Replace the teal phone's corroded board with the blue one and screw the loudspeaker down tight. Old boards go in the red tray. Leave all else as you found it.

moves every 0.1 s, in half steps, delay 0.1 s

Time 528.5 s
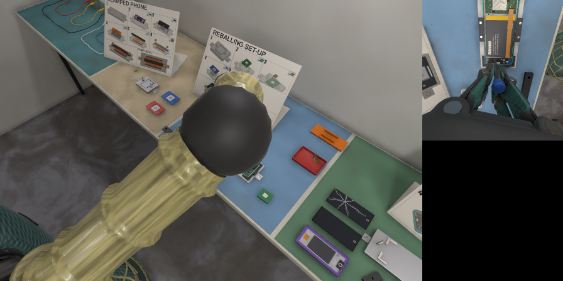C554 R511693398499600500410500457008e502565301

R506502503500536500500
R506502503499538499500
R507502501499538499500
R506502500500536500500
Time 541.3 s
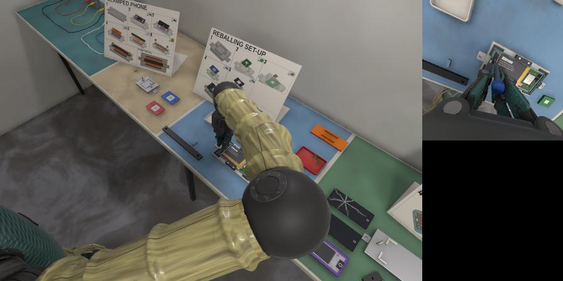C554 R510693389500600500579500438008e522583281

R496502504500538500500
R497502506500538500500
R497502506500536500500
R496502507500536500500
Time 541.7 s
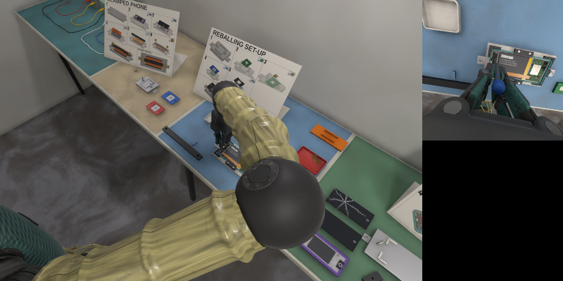C554 R509693390500600500559500419008e520580283

R496502507499536499500
R496502507499536499500
R496500507500536500500
R496502504500536500500
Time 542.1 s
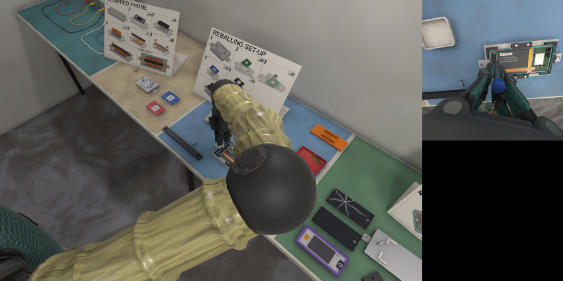C554 R509693391500600500535500406008e517577287

R497502506500536500500
R497500506500536500500
R497502506499534501500
R499502507499536501500
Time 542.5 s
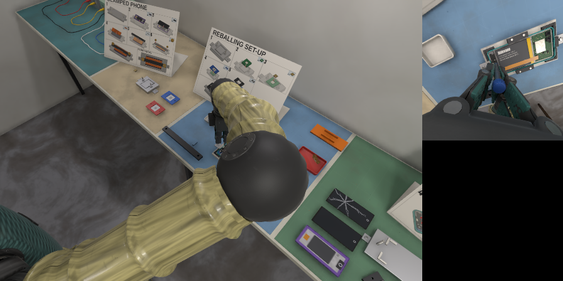C554 R508693393500600500508500400008e514574290

R499502504500528500500
R500502503
hold
R500502500500500500500
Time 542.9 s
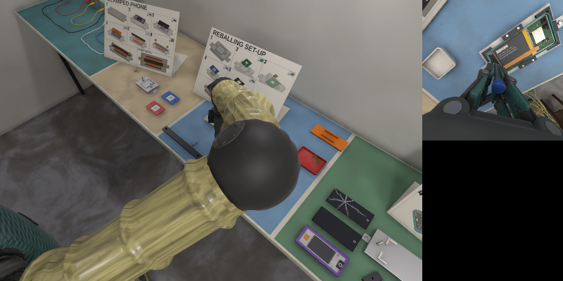C554 R508693393500600500493500400008e512572291

hold
hold
R499502501499508501500
R499504504499522501500
R500506506500534500500
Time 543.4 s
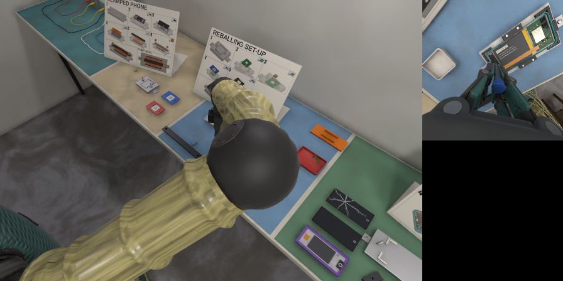C554 R508693394500600500487500401008e511571293

R502506507500536500500
R502506507500536500500
R503508506500538500500
R503508506499538501500
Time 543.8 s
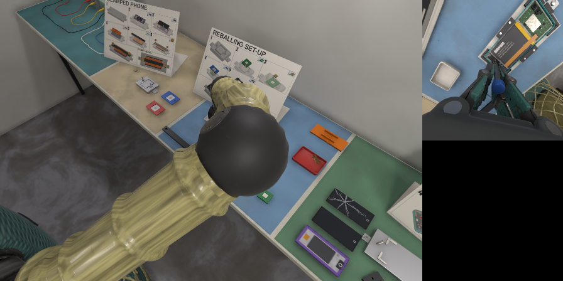C554 R508693395501600500461500408008e507568296

R503508506499536501500
R503508506500536500500
R503508506500536500500
R503508503501528501500
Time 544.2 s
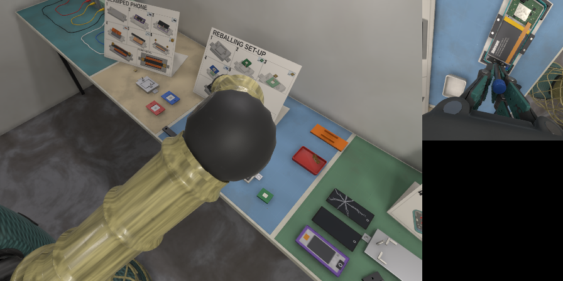C554 R509693396501600500437500422008e504565300

R501508501501514501500
hold
hold
R500508500499508501500
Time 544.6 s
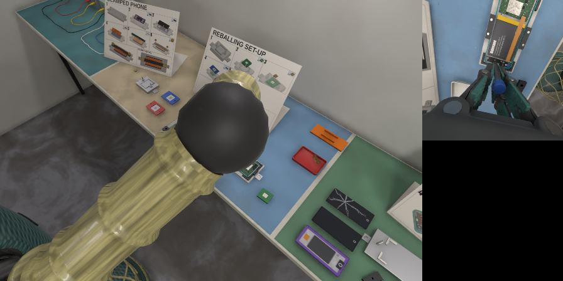C554 R510693397500600500430500429008e503564301

R503508503499522501500
R504508504500532500500
R504508504501536501500
R506508503501538501500
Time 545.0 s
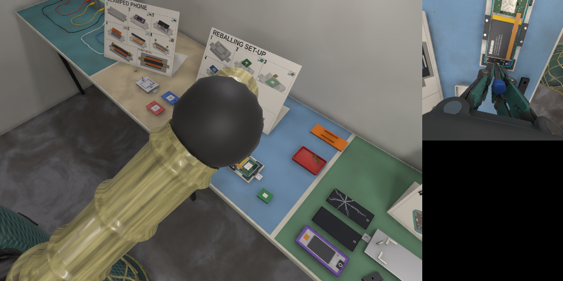C554 R510694398500600500418500442008e500563303

R506508503500538500500
R506508503500536500500
R507508501500536500500
R507508501500538500500
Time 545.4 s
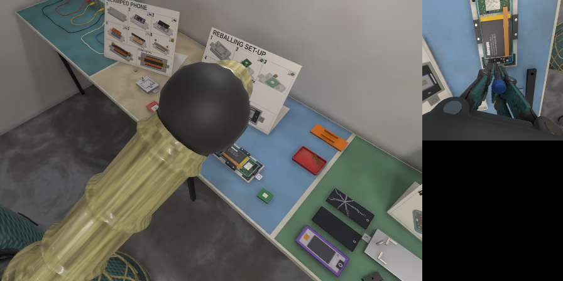C554 R512694398500600500406500467008e496560307

R506508500500538500500
R503508500501528501500
hold
R500508500
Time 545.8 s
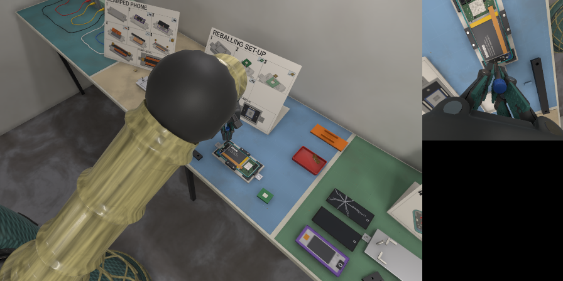C554 R513694398500600500400500490008e493559309

R500508500500500500500
hold
hold
R500508500501508501500
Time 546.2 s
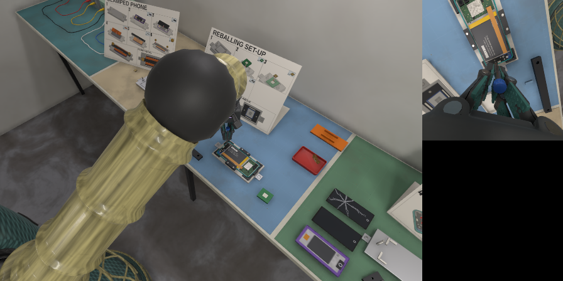C554 R513694399500600499400500491008e493559309

R503508500500522500500
R506508500500532500500
R506508500501536499500
R507508498501538499500
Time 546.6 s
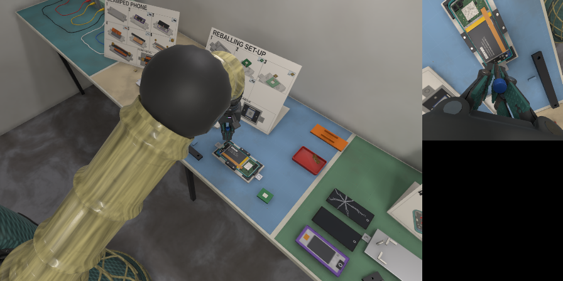C554 R514694398500600499400500509008e490557311

R507508498500536500500
R507508498500536500500
R507508498501536499500
R507508498501538499500
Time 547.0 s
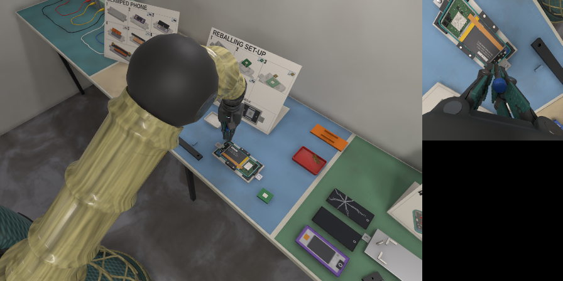C554 R516694398500600499407500536008e485556314

R506508497500538500500
R504508498500528500500
hold
R500508500501502499500
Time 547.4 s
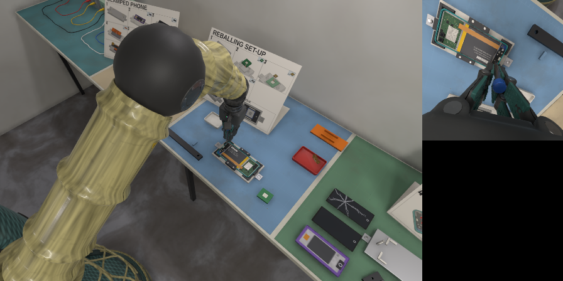C554 R517694398500600499417500556008e482555317

hold
hold
R501508499501508501500
R504508498501524501500
